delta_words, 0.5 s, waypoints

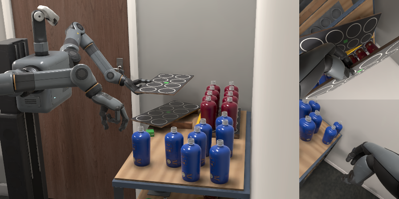R -146 520 1384, 0 100 -1, 98 0 -21, 40, tips 17 18 124, 26 75 125, 6 75 124, -13 40 67. L -18 581 2204, 94 -29 -16, -28 -96 6, 3, tips 16 -36 124, 24 -55 125, 6 -55 124, -14 -43 57. Base. Camera 803, -1 29 96, 100 3 0

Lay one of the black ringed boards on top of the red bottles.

R right 0t500500500i500500500m500500500r500500501 L right 162 up 28 near 58 ccw 5 tipright 1 close 3t505464482i498518491m500516492r500500500 B500500500
